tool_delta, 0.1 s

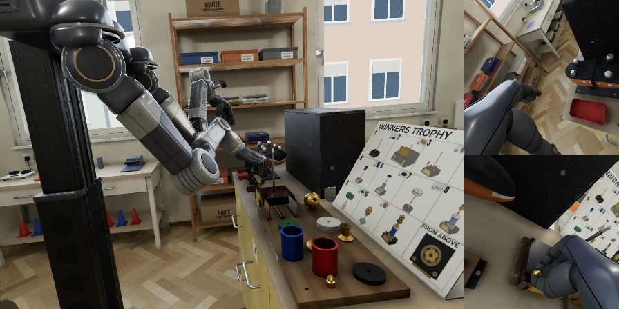R 75 291 899, 8 100 2, 99 -8 -11, 1, tips 18 35 124, 17 59 126, 6 45 63, -10 43 56, -22 42 51. L -43 101 1203, 0 100 0, -64 -1 -77, 96, tips 15 12 123, 21 -106 124, 4 -106 125, -13 -107 122, -28 -104 102. Base. Camera 361, -1 20 98, 100 7 0

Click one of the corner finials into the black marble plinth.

R500500505500500500499t502517494i502483493m500499501r500499500l501500500 L500500500500500500500 B500500500
